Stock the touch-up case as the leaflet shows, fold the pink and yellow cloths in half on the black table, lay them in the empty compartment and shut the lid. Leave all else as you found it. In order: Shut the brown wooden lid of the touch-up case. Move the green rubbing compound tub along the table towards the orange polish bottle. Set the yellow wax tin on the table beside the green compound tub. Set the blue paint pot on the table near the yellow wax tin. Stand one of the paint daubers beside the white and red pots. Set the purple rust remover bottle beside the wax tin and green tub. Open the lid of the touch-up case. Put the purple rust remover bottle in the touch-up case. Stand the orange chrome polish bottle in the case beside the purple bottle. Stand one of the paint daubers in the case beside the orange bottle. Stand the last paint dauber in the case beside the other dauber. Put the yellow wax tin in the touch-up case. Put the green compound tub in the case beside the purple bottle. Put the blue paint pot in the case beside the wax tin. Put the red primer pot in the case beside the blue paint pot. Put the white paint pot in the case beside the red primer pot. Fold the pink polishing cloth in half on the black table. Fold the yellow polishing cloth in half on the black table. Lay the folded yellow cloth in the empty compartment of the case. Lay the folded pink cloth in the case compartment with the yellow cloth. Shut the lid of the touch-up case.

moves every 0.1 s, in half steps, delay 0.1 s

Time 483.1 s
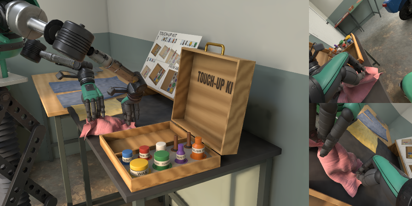C518 R469618546500600499460501592000t515542623i522552626m504549625r488547622l473549609e442524469 L433606534502600495457505590000t516462623i522448626m505450625r488453622l472412610e357547606

R512470508 L504482502
R512470508498500500500 L506480502
R512470510 L506478504
R512472510498500500500 L506478502
R512472508 L504480502
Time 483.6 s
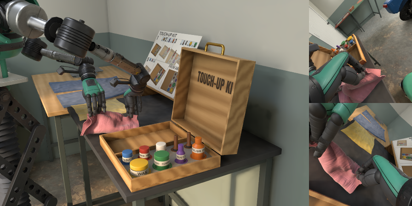C518 R472610549500600499460501592000t515542623i522552626m503548625r488547622l473549609e443521469 L435601535502600495457505590000t516462623i522448626m505450625r488453622l472412610e358545607

R512472510498500500500 L504482502
R512472510 L504484502
R510474510498500498500 L504484502
R510474508 L504484502
R510472508 L504484502
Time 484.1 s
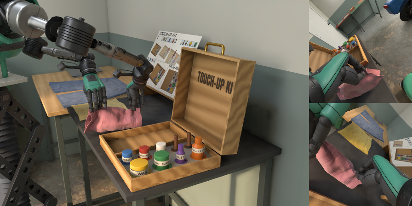C518 R475603551501600497460503592000t515542623i522552626m503548625r488547622l473549609e444520470 L436597535502600495457505590000t516462623i522448626m505450625r488453622l472412610e359543608

R512472508 L504484502
R512472510498500500500 L504484502
R512474510 L504484502
R512472510 L504482502
R512474508498500498500 L504482502
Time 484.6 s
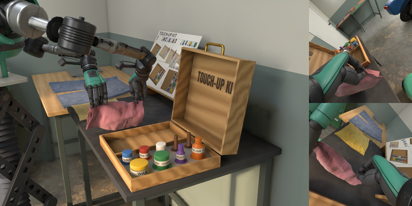C518 R478596554501600496460504591000t515542623i522552626m503548625r488547622l473549609e445520471 L437593536502600495457505590000t516462623i522448626m505450625r488453622l472412610e360542608

R510474508 L502484502
R508478508 L502486502
R506482506 L502490502
R506488504 L502492500
R504492502
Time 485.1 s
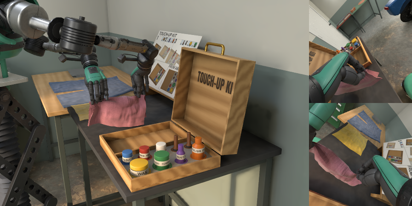C518 R481591556502600495460505591000t516542623i522552626m503548625r488547622l473549609e446520472 L438590537502600495457505590000t516462623i522448626m505450625r488453622l472412610e360540609

hold
hold
hold
hold
hold
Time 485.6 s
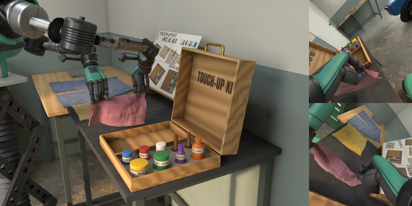C518 R481590556502600495460505591000t516542623i522552626m503548625r488547622l473549609e446520472 L438589536502600495457505590000t516462623i522448626m505450625r488453622l472412610e361540609

hold
hold
hold
hold
hold
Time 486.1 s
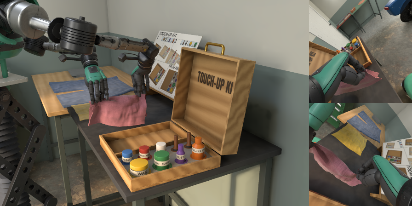C518 R481590556502600495460505591000t516542623i522552626m503548625r488547622l473549609e446520472 L438589536502600495457505590000t516462623i522448626m505450625r488453622l472412610e361540609

hold
hold
hold
hold
hold
hold
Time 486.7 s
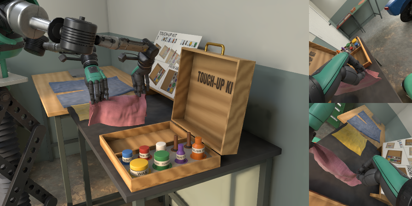C518 R481590556502600495460505591000t516542623i522552626m503548625r488547622l473549609e446520472 L438589536502600495457505590000t516462623i522448626m505450625r488453622l472412610e361540609

R500504504498500500500 L498504502500500498500
R498508506496500498500 L498508504498500498500
R498512510494502498500 L496514508496500498500
R498514512494502496500 L494518512494500496500
R496520516492500496500 L492522514492500496500
R491522520490500494500 L490522516490500496500
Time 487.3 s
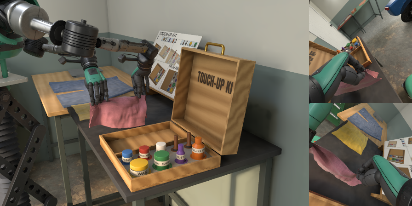C518 R481593557503600492461509591000t516542623i522552626m503548625r488547622l473549609e446522474 L437592538504600493457508590000t516462623i522448626m505450625r488453622l472412610e358542610

R489522524490500494500 L489524522490500496500
R487524526490500496500 L489526526490500496500
R489524524492500496500 L489524524490500496500e475514521
R489522522492500496500 L489522522490500496500e479506525
R489520522492500494500 L489520524492500496500e479508523
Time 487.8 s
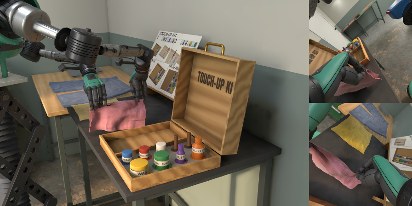C518 R478599563507598483461518590000t516543623i522552626m503548625r488547622l473549609e447529480 L435598543508598484458517589000t516462623i522448626m505449625r488453622l472412610e352548615

R489520524490500494500 L489522524492500496500e476516515
R489520524490500496500 L489522522490500496500
R489522524492500496500 L487522524490500496500
R489524522492500496500 L487524526492500496500
R489524524492500496500 L487524524492500496500
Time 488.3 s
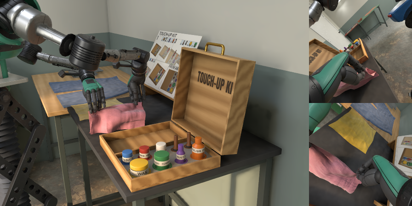C518 R476605568511596476462527588000t516543623i522552626m503548625r488547622l473549609e447534486 L432604548511597477458526587000t516462623i522448626m505449625r488453622l472412610e346551619

R489524524492500496500 L489526524492500496500
R487524524492500496500 L489526524490500496500
R487524522492500496500 L489524524492500496500
R489522522492500496500 L489524524492500496500
R491522520494500496500 L489524522492500498500
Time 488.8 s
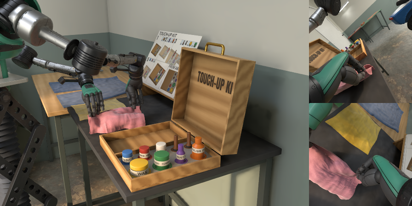C518 R473611574515594468462535586000t516543623i522553626m503548625r488547622l473549609e447539494 L429610554515594470460534585000t516462623i522448626m505449625r488453622l472412610e339556619

R489522520494500496500 L489524522492500498500
R491522520494500496500 L489522518494500496500
R491522520494500496500 L491522520494500496500
R491520518494500496500 L491522518494500498500
R492516516494500498500 L492518516494500498500
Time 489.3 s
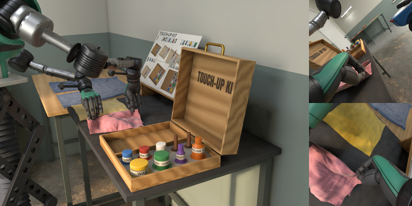C518 R471617579518591463464541584000t516543623i522553626m503548625r488547622l473549609e446543501 L427616559518591464461541583000t516462623i522448626m505449625r488453622l472412610e334560618

R494512512496500498500 L494512512
R496508506 L496508508498500500500
R498504504
hold
hold
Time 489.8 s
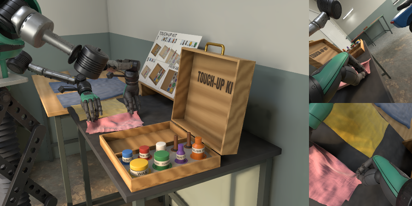C518 R469620581519590460464544582000t516543623i522553626m503548625r488547622l473549609e446545505 L425619562519590461461544581000t516462623i522448626m505449625r488453622l472412610e333562617

L500500500
hold
hold
Ri496475488 Li496525488
Rt503520490i498487494m502499498r499507501l498507501 Lt502479491i497514494m499502498r499492501l500501500
Rt500494500i499507500m501513501r498521502l498519502 Lt500502499i499493499m499488500r498484502l501508501
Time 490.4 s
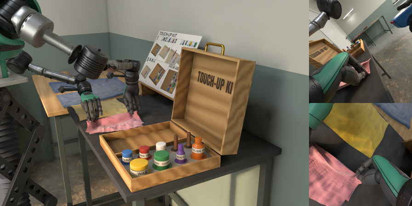C518 R470620581519590460464544583000t516543623i522553626m503548625r488547622l473549609e446545505 L426619562519590461461543581000t516462623i522448626m505449625r488453622l472412610e333562617

Rt499475502i499520499m500528502r499529501l500526500 Lt499519501i500478499m499476501r499472501l501508500
Rt499470502i499520499m501524500r501519499 Lt500524502i501478499m500480500r500478500l500503499
Rt499478501i499517499m501514499l501509499 Li500482499m500485500r500488499
Rt500492500i499507499m500505499r501504498l501506499 Lt500507501i500493500m500494500r501495499l500497499
Rt500499500m500501500r500503499 Li500498500l500500499
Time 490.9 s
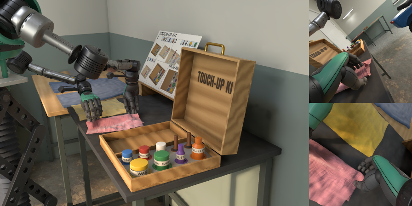C518 R470620581519590460465544583042t515518624i522575626m504576625r488574622l472576610e446545505 L426619562519590461461543581042t515482624i521425625m504426625r487425623l472421610e333562617

hold
hold
R500498500
R500494500502500502500 L498496504
R498488502504500502500 L496490508502500500500
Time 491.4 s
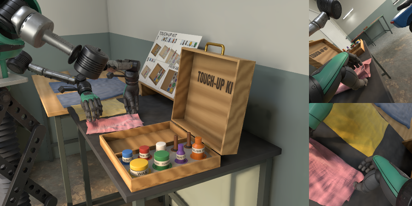C518 R470620581519590461464544583045t515517624i521577625m504577625r488577621l472580609e446545505 L426619562519590461461543581046t515483625i521423625m504423625r487423622l472421609e333562617

R498484504508500504500 L494484516506500502500
R496480504512500506500e504488484 L489480520508500502500
R498480502514500508500 L487480524508500504500
R500482500514500508500 L487478526508500504500
R498484498516500508500 L485476530510500504500
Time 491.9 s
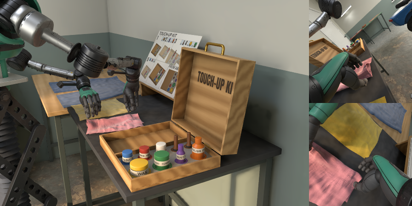C518 R469615583514594469463534586045t515517624i521577625m504577625r488577621l472580609e446543502 L423615567517592466460538583046t515483625i521423625m504423625r487423622l472421609e331559622

R500482498516500506500 L485474534510500504500
R500482496516500506500 L485476534510500506500
R500482496516500508500 L485478532510502506500
R502484494516500508500 L485478532510502504500
R502486494516500508500 L485476530510500504500
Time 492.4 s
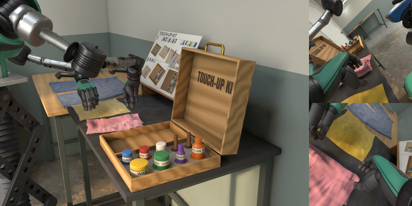C518 R469611582508598483461519590045t515517624i521577625m504577625r488577621l472580609e446542496 L419609575513596474459529587046t515483625i521423625m504423625r487423622l472421609e328554631

R502486494516500508500 L485478532510500504500
R502486494516500506500 L485478530508500504500
R502488496514500506500 L487482528508500504500
R500490496512500506500 L487484524508500504500
R500494498510500504500 L491488518506500504500
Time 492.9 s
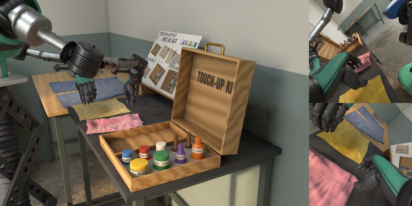C518 R469608582502600496460504592045t515517624i521577625m504577625r488577621l472580609e445540490 L416604583509598482458520588046t515483625i521423625m504423625r487423622l472421609e325549637

R500496498506500502500 L494492512
hold
L500498502
hold
hold
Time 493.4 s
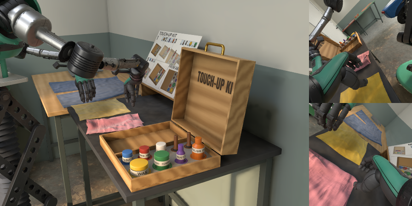C518 R469607581500600499460500592045t515517624i521577625m504577625r488577621l472580609e445540488 L415603586508598484458518589046t515483625i521423625m504423625r487423622l472421609e324547638

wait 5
R498504494
R500506488496500498500
R501510478492500498500
R501514470490500496500
R501518464490500496500
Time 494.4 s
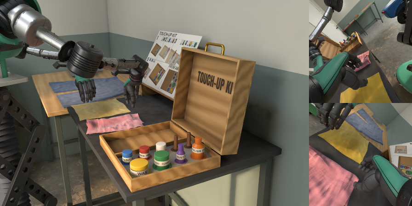C518 R469608579501600497460503592045t515517624i521577625m504577625r488577621l472580609e445540488 L415603586508598484458518589046t515483625i521423625m504423625r487423622l472421609e325547638

R503518462488500494500
R503520460488500494500
R501522460488500494500
R501524462486500494500
R501524466486500494500
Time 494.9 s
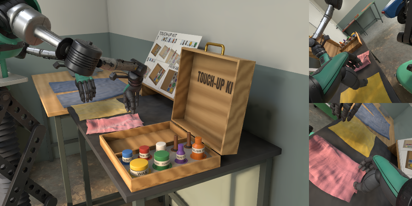C518 R470614569506599487461514591045t515517624i521577625m504577625r488577621l472580609e444537483 L415603586508598484458518589046t515483625i521423625m504423625r487423622l472421609e325547638

R501526476488500496500
R502524486490500496500
R502520496
R500514498496500498500
R500508500
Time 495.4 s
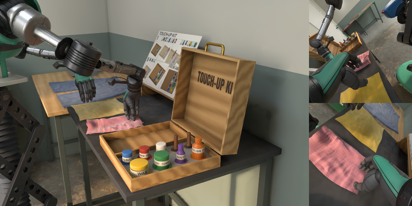C518 R471620563510597478461524589045t515517624i521577625m504577625r488577621l472580609e444538483 L415603586508598484458518589046t515483625i521423625m504423625r487423622l472421609e325547638

hold
hold
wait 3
R500500498
R500502498
hold
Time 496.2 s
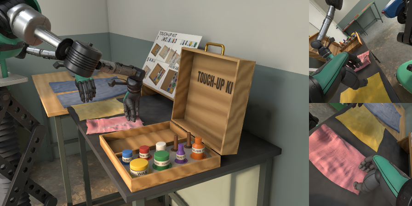C518 R471621563511597477461525589045t515517624i521577625m504577625r488577621l472580609e444538484 L415603586508598484458518589046t515483625i521423625m504423625r487423622l472421609e325547638

R500504500
hold
R500504500
R500502498
R500502498
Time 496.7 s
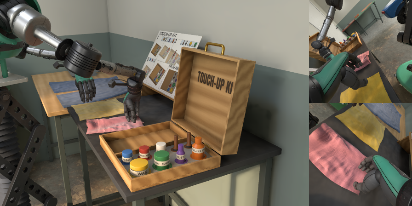C518 R471622563511597477462525589045t515517624i521577625m504577625r488577621l472580609e444539484 L415603586508598484458518589046t515483625i521423625m504423625r487423622l472421609e325547638

hold
Ri500500501
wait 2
R500502502
R500502506i501500500
R500502508
R500502512i500502500
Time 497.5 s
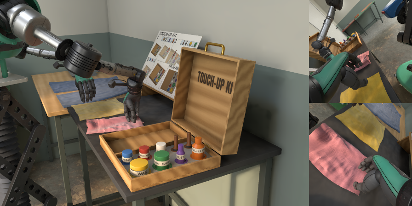C518 R471622563510597477461525589044t515517624i521575626m504577625r488577621l472580609e444539484 L415603586508598484458518589046t515483625i521423625m504423625r487423622l472421609e325547638

R500504516i500503500
R501504518i500504500m500501500
R502504516i500505500
R500504516i500506500
R500504516m499502500 L500500500
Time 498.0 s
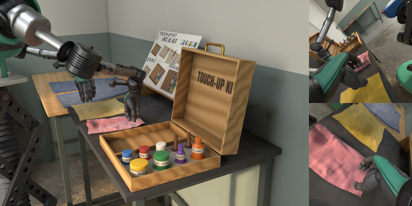C518 R471622567510597477461525589043t515517624i521574625m504575625r488577621l472580609e444541487 L415603585508598484458518589046t515483625i521423625m504423625r487423622l472421609e325547638

R500504516i500507501m499503501
R500504516
R500504514i500507501m500503501
R500506510i500507501m500503501
Ri500508501
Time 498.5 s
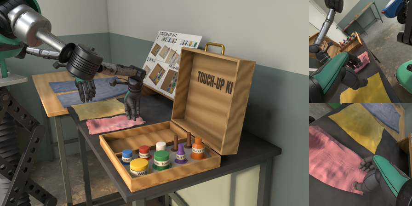C518 R471622570511597477461525589044t515517624i521575625m504576625r488577621l472580609e444542490 L414603585508598484458518589046t515483625i521423625m504423625r487423622l472421609e324547638

Rm500504501
Ri500509501
hold
R498500504i499510501 L500500504502500500500
R498492506500500500500 L498500508
R496478508502500500500 L496502512502500502500
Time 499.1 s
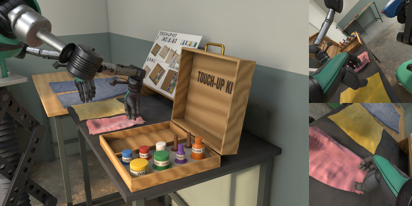C518 R470622571510597477461525589047t515517624i520578626m504578626r488577621l472580609e444542490 L414603586508598485458517589046t515483625i521423625m504423625r487423622l472421609e324547638

R496462512504500500500i500504500m500499500 L493504518502500502500
R491454518506502502500i501496499m500498499 L491506522504500502500
R487458530506502502500i501493499 L489506524504500502500
R481470543506500504500 L487506526506500502500
R474482557506500504500i500497500m500499500 L487506528506500502500
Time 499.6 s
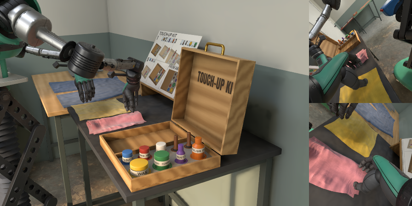C518 R468613576509598481462521590046t515516624i521579625m504578625r488577621l472580609e445540490 L412604591506599487457514589046t515483625i521423625m504423625r487423622l472421609e323546640

R472490565506500502500 L489506528504500502500
R472494565506500502500 L489506528504500502500
R474496565508500502500 L487506528504500502500
R474498563508500502500 L487508526506500502500
R472498563506500502500 L487510526506500504500
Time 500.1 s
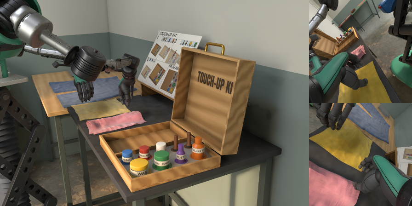C518 R462611593506599487461515591045t515516624i521577625m504577625r488577621l472580609e445545499 L409606598505600491457510590046t515483625i521423625m504423625r487423622l472421609e320544642

R472496563506500504500 L489510528
R474496563506500504500 L489512526504500502500
R474496563508500502500 L491514522504500502500
R472498565508500502500 L491516518506500502500
R470498567506500502500 L492516516
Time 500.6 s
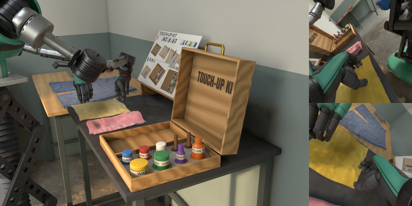C518 R455610610504600492461508592045t515516624i521577625m504577625r488577621l472580609e443549512 L406609605502600495457505590046t515483625i521423625m504423625r487423622l472421609e318544643

R472504565506500502500 L494518514504500502500
R476514557508500502500 L494522514504500502500
R481524545508500502500 L496524512504500502500
R485530536506500502500 L496522508504500502500
R489528526 L496516506
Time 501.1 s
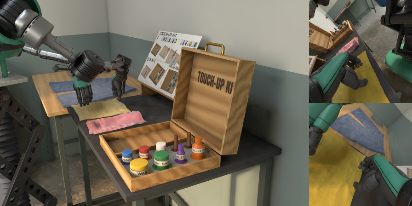C518 R448614625501600498460502592045t515516624i521577625m504577625r488577621l472580609e438552524 L405614608500600499457501590046t515483625i521423625m504423625r487423622l472421609e318544643

R492522516504500500500 L496512504
R496514510 L498506504502500500500
hold
hold
hold
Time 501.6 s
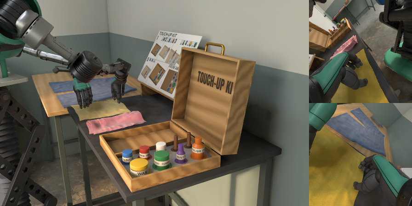C518 R447618628501600500460501592045t515516624i521577625m504577625r488577621l472580609e436553529 L404617609500600501457499590046t515483625i521423625m504423625r487423622l472421609e318545642

R500502498 L500504500
R500506498500500502500 L498510500498500500500
R502514498 L496516500
R502518498502500502500 L496520500498500500500
R504518498 L496522500498500498500
R504516498502500500500 L496520500
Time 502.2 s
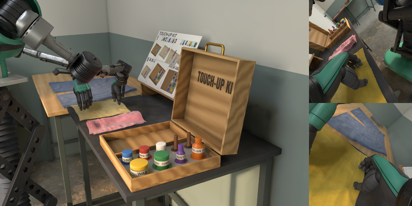C518 R447621628500600500460500592045t515516624i521577625m504577625r488577621l472580609e435554529 L404619610500600500457500590046t515483625i521423625m504423625r487423622l472421609e318546641

R502510498502500500500 L496516500
R500508498 L498510500498500500500
L498504500
hold
hold
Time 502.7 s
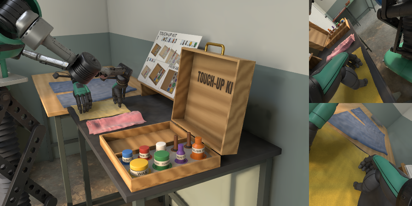C518 R448623627499600501460499592045t515516624i521577625m504577625r488577621l472580609e434555529 L403623609501600498457502590046t515483625i521423625m504423625r487423622l472421609e317548640

R500500500 L500502500
R500502500 L500504500
R500504500 L500504500
R500506500 L500506500
R500506500
R500508500
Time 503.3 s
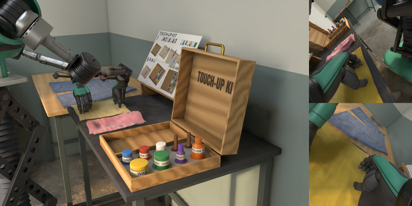C518 R448624627499600501460499592045t515516624i521577625m504577625r488577621l472580609e434555530 L403623609501600498457502590046t515484625i521423625m504423625r487423622l472421609e318548640

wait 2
Rt501502500
R502506498
hold
Lt499499499
Rt500502501
Rt500506500i500495500m500495500r500495500l500494500 Lt500493500i500505500m500506500r500506500l500506500
Rt500511500i500489500m500489500r500489500l500488500 Lt500489501i500511500m500511500r500512500l500511500
Rt500512500i500488500m500488500r500488500l500488500 Lt500488500i500512500m500512500r500513500l500512500
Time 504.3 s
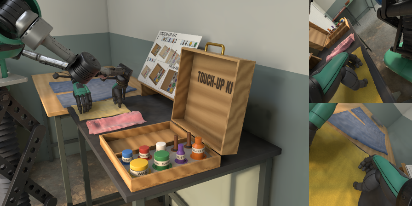C518 R448624627500600501460499592044t515517625i521576625m504575625r488576621l472578609e434555530 L403623609501600499457502590045t515484624i521424625m504424625r487424622l472422609e318548640

Rt500502499i500494500m500495500r500495500l500495500 Lt500499500m500504500r500505500l500505500
Rt501519496i500494498m500497499r500495500l500496500 Lt501481496i500506498m500504498r500504500l500505500
R498506502t503534489i499487495m501494497r500496500l500496500 L500504498t503466490i500512496m500507497r500503500
R498504502t500501500i500497501m500496501 Lt504456483i499517494m500510496
Rt500504499i500497500m500496500r500495500l500495500 Lt503471486i499514495m500509497r500504500l501503500
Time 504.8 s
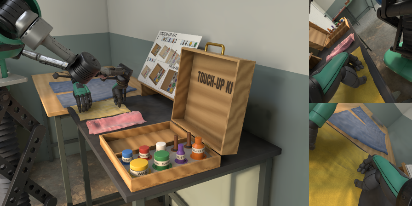C518 R448624627500600501460499592012t516534622i521560623m504563624r488563622l472565609e434555530 L403624610500600499457501590012t516466622i521440623m504437624r487437622l472435609e318548640

Rt498490504i501506502m500502501r500499500l501500500 Lt498517507i500493503m500497503r500500499l501500500
Rt499499502i500503501m500501501l500501500 Lt499514507i501496502m500494503r500502500l500502500
R502504498i500504501m500501501 L500502500t501499501i500504499m500500501r500504500l500504500
R502506498t501510497i500494498m500496499r500496500l500495500 L500506500t499506502i501497501m500499501r500499500l500499500
Rt502522491i499486495m500492497r500494500l500494500 Li500496502
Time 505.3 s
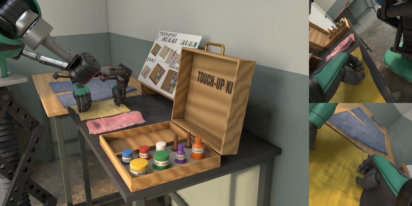C518 R447624628499600501460498592012t516534623i521561625m504561625r488561622l472564609e434555530 L403624610501600498457502590005t516461622i521442624m504440624r487441622l472439609e317548640

Rt502520492i499488496m500493498 L500506502t499509503m500497501
Rt501508497i500495499m500496499l500498500 Lt499507502i500494502m500497501
Rt499487505i501507502m500506502r500506500l500506500 Lt499508502i501493502m499497501
R502500500t499487505i501508503m500507503 L502500500500500500500t499509502i501492502
Ri501509503m500508503 Lt499511503i501492503m499497502
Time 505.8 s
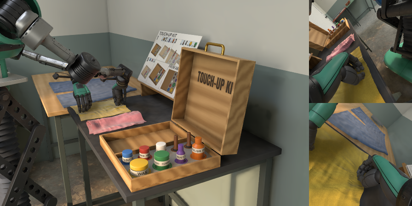C518 R448625627499600501460498592000t516543621i521555623m504557623r488557622l472559609e433555530 L403624609501600498457502590006t515462623i521442624m504440625r487438622l472436609e318548640

Rt500492502i500507502 Lt499510502i500493502m500499501
Rt500493502i500506502m500505502 Lt500506501
Rt500493502i500506502 Lm501501499
R500502500t500489502i500509502m500507502r500503500l500503500 L498502502t500506501i500494500m500498499r500497500l500497500
R500496500498500500500t500483501i500515500m500513501r500509500l500508500 L500494500504500502500t500512501i500488500m500492500r500491500l500492500
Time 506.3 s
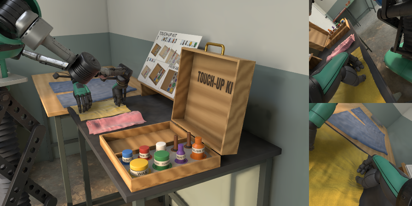C518 R448624627499600501461498592012t515534624i521561626m504562626r488562622l472564609e434555530 L403623609501600498457503590018t515470625i521437626m504438626r487438622l472436609e318548640

R500488500t500477500i500521499m500519500r500513500l500512500 L500488500t500519500i500482499m500487500r500486500l500488500
R498486502498500498500t500476498i500521498m500524498r500514500l500513500 L500486500504500502500t501521499i500483499m500484500r500486500l501487500
R498486502t500485499i500513499m500516498r500516500l500517500 L500488500i500487499m500483500r500484500l500483500
Rt500491500i500508500r500515500l501514499 Lt500510499i500491500m500485500r500485500l500486499
Rt500497500m500502500r500511500 L502498498t500505500
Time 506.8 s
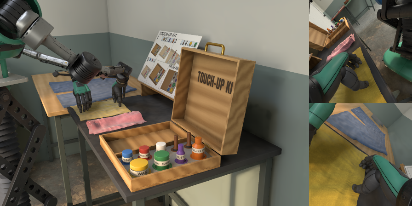C518 R447622628500600500460500592066t515506624i521587625m504589625r487580622l472583610e434554529 L403621609499600500457500590061t515492624i521415625m504419625r487420622l473417610e318546641

Rl501504499 L502500496t500502500l500496499
L502500496
Rl499504499 Lr500499500
L502500496
hold
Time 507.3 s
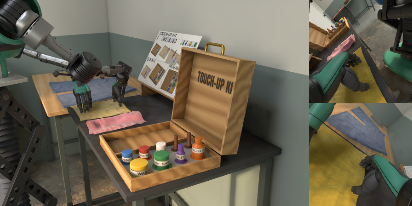C518 R448621628500600500461500592072t515503624i521591625m504591625r487591622l473592608e435554529 L403621609499600500457500590072t515497624i521410626m504410625r487410622l472409609e318546641

hold
L500500498
R498500500
L502500496
hold
